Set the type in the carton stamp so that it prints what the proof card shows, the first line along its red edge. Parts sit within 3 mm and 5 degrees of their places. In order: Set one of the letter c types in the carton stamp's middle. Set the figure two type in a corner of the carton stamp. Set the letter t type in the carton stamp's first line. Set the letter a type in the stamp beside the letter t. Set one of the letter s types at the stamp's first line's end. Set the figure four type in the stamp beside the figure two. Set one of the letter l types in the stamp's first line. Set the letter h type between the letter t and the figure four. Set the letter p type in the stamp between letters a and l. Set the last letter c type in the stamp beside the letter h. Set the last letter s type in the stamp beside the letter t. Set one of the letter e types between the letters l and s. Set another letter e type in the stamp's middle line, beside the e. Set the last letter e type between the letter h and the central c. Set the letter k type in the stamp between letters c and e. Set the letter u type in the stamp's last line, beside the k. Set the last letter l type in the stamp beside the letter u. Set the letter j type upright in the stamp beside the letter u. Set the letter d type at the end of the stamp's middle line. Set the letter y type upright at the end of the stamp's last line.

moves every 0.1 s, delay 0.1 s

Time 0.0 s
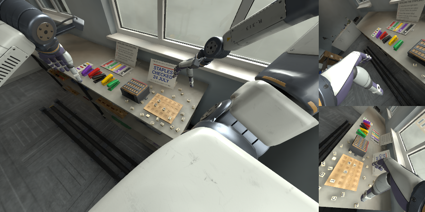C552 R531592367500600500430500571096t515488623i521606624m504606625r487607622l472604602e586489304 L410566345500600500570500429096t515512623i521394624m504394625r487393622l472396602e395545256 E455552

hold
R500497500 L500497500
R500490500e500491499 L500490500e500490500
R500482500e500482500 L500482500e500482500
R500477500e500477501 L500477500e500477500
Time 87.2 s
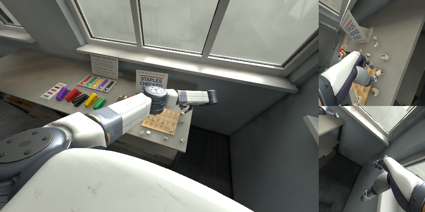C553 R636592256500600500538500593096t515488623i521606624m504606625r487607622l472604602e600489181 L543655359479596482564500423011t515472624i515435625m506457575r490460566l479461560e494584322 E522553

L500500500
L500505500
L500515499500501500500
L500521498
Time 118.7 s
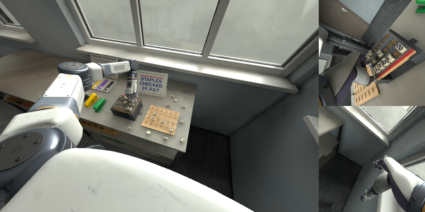C553 R636592256500600500538500593096t515488623i521606624m504606625r487607622l472604602e600489181 L456642373526596491533500594014t515472625i515432626m507455567r490459559l478459554e418566336 E522553

hold
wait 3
L500500501
L500497501i500499500
L501489500t500501500
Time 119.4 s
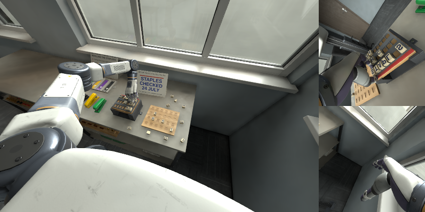C553 R636592256500600500538500593096t515488623i521606624m504606625r487607622l472604602e600489181 L456642373526596491533500594016t515474625i515431626m507455567r490459559l478459554e418566336 E522553

L505481498500498501500t500502500m500501503r500501503l500500502
L522484491500490502500m500501505r500502503
L542494483501481503500m500501505r500502503
L555503477501473504500m500500504r500500502l500500502
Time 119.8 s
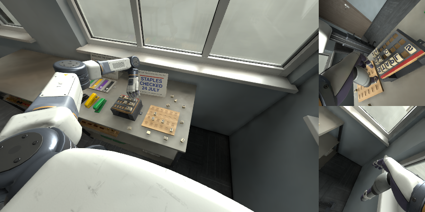C553 R636592257500600500538500593096t515488623i521606624m504606625r487607622l472604602e600489181 L462637371525597493524500597017t515475625i515431625m507457570r490460562l478459556e417564336 E522553

L560507475500467505500r500500502e501505499
L562510474499462505500m500500502r500500502l500500502e502503500
L562511474499460505500r500500502
L563512474498458505500r500499502l501502502
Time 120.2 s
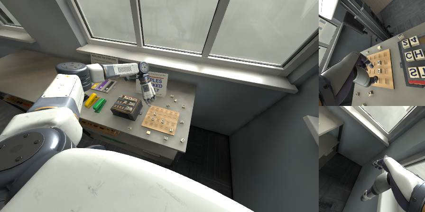C553 R636592256500600500538500593096t515488623i521606624m504606625r487607622l472604602e600488181 L486640361517598504477500597017t515476625i515431625m507457574r490461564l478459558e417566336 E522553

L562511475497457505500e509506502
L562511475496457504500l501501501e515503505
L562511476495459503500e522501507
L562513476495461502500
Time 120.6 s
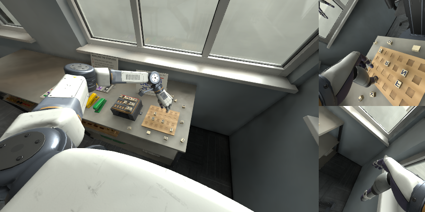C553 R636592257500600500538500593096t515488623i521606624m504606625r487607622l472604602e600489181 L507644353506600507431499572017t515476625i515431625m507457574r490460566l479461560e422568337 E522553

L560513477496464502500
L553514479496471501500
L543513483497479500500e537495507
L527515489499487500500
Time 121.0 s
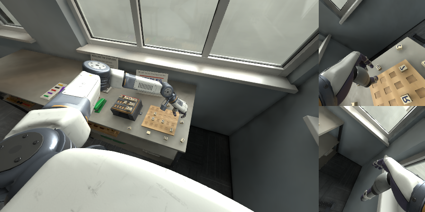C553 R636593256500600500538500593096t515488623i521606624m504606625r487607622l472604602e600489181 L533650342500600501404500527017t515476625i515431625m507457574r490460566l479461560e435568340 E522553

L514515495500493499500
L505510499
L501504500
hold
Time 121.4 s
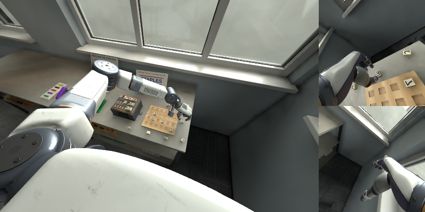C553 R636592256500600500538500593096t515488623i521606624m504606625r487607622l472604602e600489181 L539655340500600500402500519017t515476625i515431625m507457574r490460566l479461560e443568341 E522553

hold
L500511499500498500500t500499500i499501500
L500520499500497500500
L499522499i500501500
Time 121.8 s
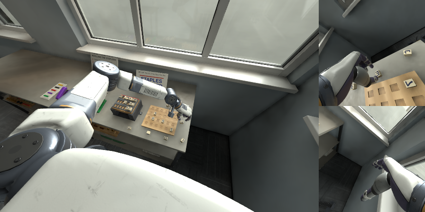C553 R636592257500600500538500593096t515488623i521606624m504606625r487607622l472604602e600489181 L539658340500600500401500517016t515475625i515431626m507457574r490460566l479461560e444569341 E522553

L500515501
L500509500
hold
hold
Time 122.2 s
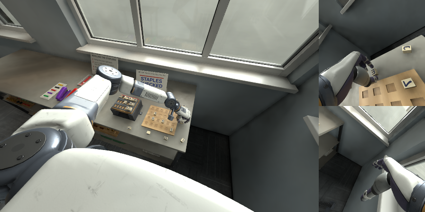C553 R636592256500600500538500593096t515488623i521606624m504606625r487607622l472604602e600489181 L539663340500600500401500516016t515475625i515431626m507457574r490460566l479461560e445573340 E522553

hold
Lt500494500i500506500
hold
Lt500494500i500506500
Lt500499500i500502500
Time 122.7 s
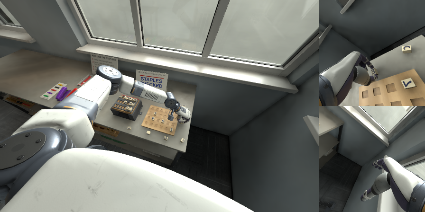C553 R636592256500600500538500593096t515488623i521606624m504606625r487607622l472604602e600489181 L539663340500600500401500516009t515470625i515435626m507457574r490460566l479461560e445573340 E522553

Lt501495498i501506498m500500499r500500499l500500499
Lt501493498i501507498m500500497r500500497l500500497
L498495501500498500500t501492498i501507498
L496485502500496500500m500500497r500500497l501500497e496483504
L485476506500489501500m500500497r500500497e485472505
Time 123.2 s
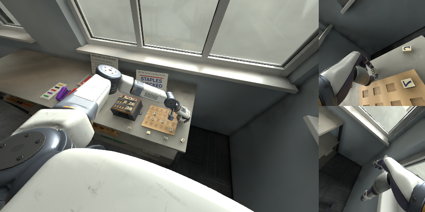C553 R636592256500600500538500593096t515488623i521606624m504606625r487607622l472604602e600489181 L538662340500600500401500515008t515470625i515437625m507457572r490460564l479461557e444573340 E522553

L469472512500480501500m500500497r500500497l500499498
L453474516499471500500
L445478520499464500500t500493498m500499498r500499498l500499499
L442482522500460500500
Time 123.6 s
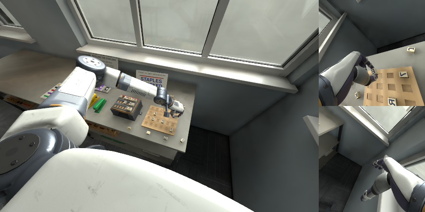C553 R636593256500600500538500593096t515488623i521606624m504606625r487607622l472604602e600489181 L524651345500600500401500483008t515470625i515437625m507457568r490460560l479460555e431563341 E522553

L442484523501458500500
L442485523500457500500
L441485523500457500500
L442486523500461500500e465493478
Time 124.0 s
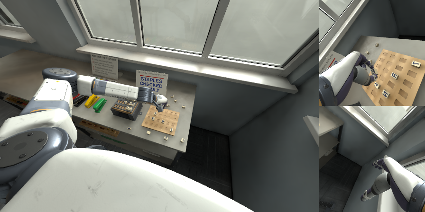C553 R636593257500600500538500593096t515488623i521606624m504606625r487607622l472604602e600489181 L500644355500600500428500430008t515470624i515437625m507456567r490459559l479460554e406568330 E522553

L441487523500465501500e470489480
L443487523500473501500e471487479
L444487522500484501500e470486475
L445487521500493500500e470483472
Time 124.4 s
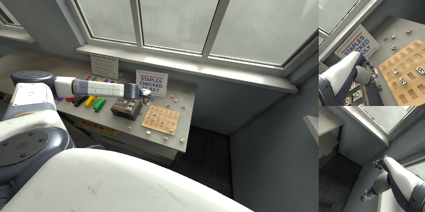C553 R636592256500600500538500593096t515488623i521606624m504606625r487607622l472604602e600489181 L479639363500600500463500407008t515470624i515437625m507456567r490459559l479460554e392564320 E522553

L442487522e470481469
L440488523
L441490523
L445495521
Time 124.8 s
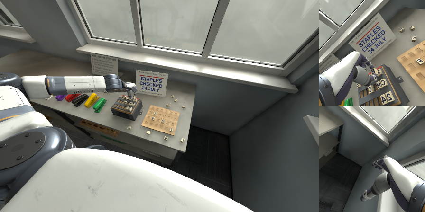C553 R636592257500600500538500593096t515488623i521606624m504606625r487607622l472604602e600489181 L452633373500600500469500405008t515470624i515437625m507456567r490459559l479460554e380557308 E522553

L452500519
L466507513
L481513508500500501500
L492514503
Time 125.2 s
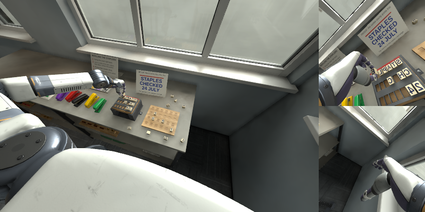C553 R636592257500600500538500593096t515488623i521606624m504606625r487607622l472604602e600489181 L435634380500600500469500405008t515470624i515437625m507456567r490459559l479460554e375554300 E522553

hold
hold
hold
hold
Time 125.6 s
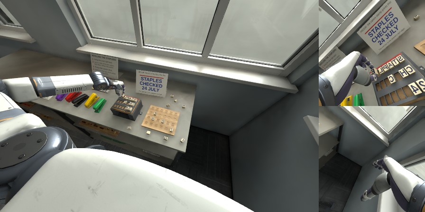C553 R636592256500600500538500593096t515488623i521606624m504606625r487607622l472604602e600489181 L433637380500600500469500405008t515470624i515437625m507456567r490459559l479460554e375555301 E522553

L500505500500499500500
L500510500500498500500
L500511500
L500507500
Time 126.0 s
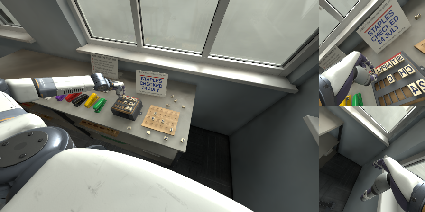C553 R636592256500600500538500593096t515488623i521606624m504606625r487607622l472604602e600489181 L434639380500600500470500405008t515470624i515437625m507456567r490459559l479460554e375555301 E522553

L500505500
L500504500
L500505500
L499505500
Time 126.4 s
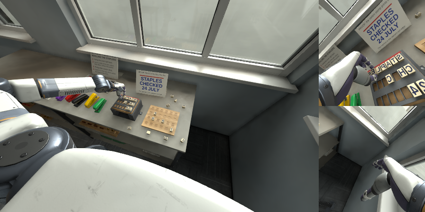C553 R636592257500600500538500593096t515488623i521606624m504606625r487607622l472604602e600489181 L434641380500600500470500405009t515470624i515437625m507456567r490459559l479460554e376556302 E522553

hold
hold
hold
Lt501496499i501503499
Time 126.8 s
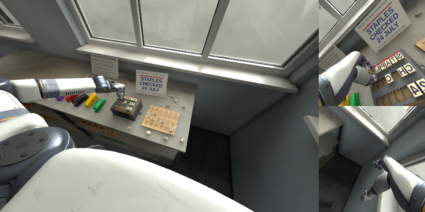C553 R636592256500600500538500593096t515488623i521606624m504606625r487607622l472604602e600489181 L433642380500600500470500405008t515470624i515437625m507456567r490459559l479460554e376556302 E522553

Lt500501500i500501500
L500499500t500502500i500498500
Lt500504500i500496500
Lt500504500i500495500
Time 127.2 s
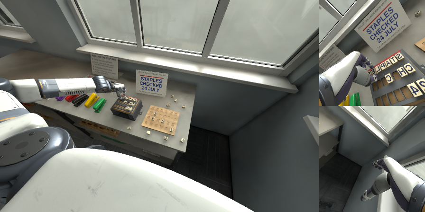C553 R636592256500600500538500593096t515488623i521606624m504606625r487607622l472604602e600489181 L433642380500600500470500405011t515472624i516435626m507456567r490459559l479460554e376556302 E522553

Lm500500502r500500501l500500501
Lm500501503r500500503l500501502
Lm499501505r500500504l500502503
Ll501502503
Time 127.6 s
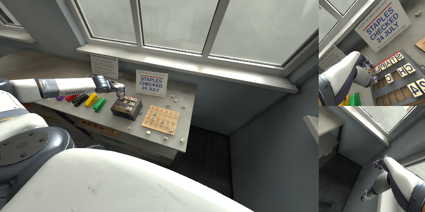C553 R636592256500600500538500593096t515488623i521606624m504606625r487607622l472604602e600489181 L433642380500600500470500405016t515475624i516431626m507456569r491459561l479460556e376556302 E522553

Ll500500502
L501493500m500500502r499500502l500500502
L503482500m500500502
L517477499l500500501
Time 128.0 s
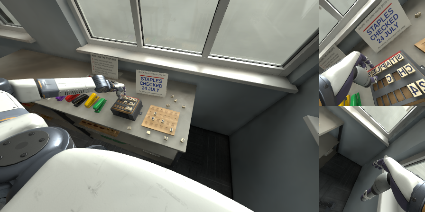C553 R636592256500600500538500593096t515488623i521606624m504606625r487607622l472604602e600489181 L434640380500600500470500405017t515475624i516431626m506457573r490459564l478461559e376556302 E522553

L540482497500499500500r500501501
L560491497e521508530
L569501497499499500500e529511538
L571508497499499500500e537514542
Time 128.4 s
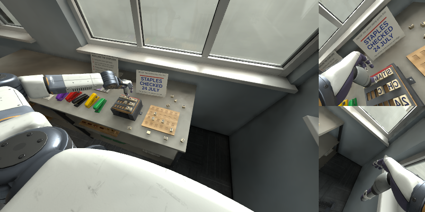C553 R636592257500600500538500593096t515488623i521606624m504606625r487607622l472604602e600489181 L451634379500600500471500404017t515475624i516431626m506457574r490460566l478461559e380557307 E522553

L570511496500498500500e542517541
L570511496e547518539
L570512495e550520535
L570512496500499500500e556520532
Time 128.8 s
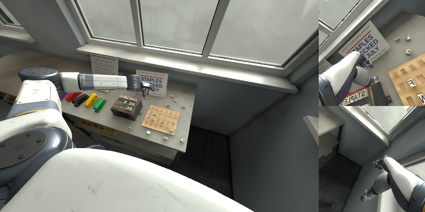C553 R636592256500600500538500593096t515488623i521606624m504606625r487607622l472604602e600489181 L480639378500600500473500404017t515475624i516431626m506457574r490460566l478461559e396564324 E522553

L571512496500498500500e559519528
L570512496e562518523
L570512496500499500500e563518517
L570512496501499500500e566517512
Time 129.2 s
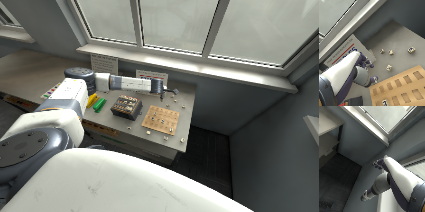C553 R636592256500600500538500593096t515488623i521606624m504606625r487607622l472604602e600488181 L509644376500600499475499403017t515475624i516431626m506457574r490460566l478461559e420571336 E522553

L569513496501498500500e567516506
L564514495e563513501
L557514496
L541514498
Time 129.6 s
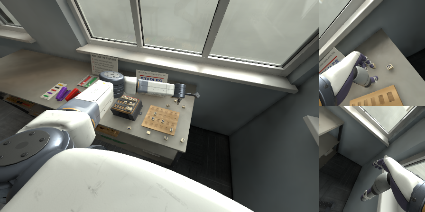C553 R636592256500600500538500593096t515488623i521606624m504606625r487607622l472604602e600488181 L537649374499600500477500403017t515475624i516431626m506457574r490460566l478461559e448578339 E522553

L524516498
L510513499
L503507500
hold
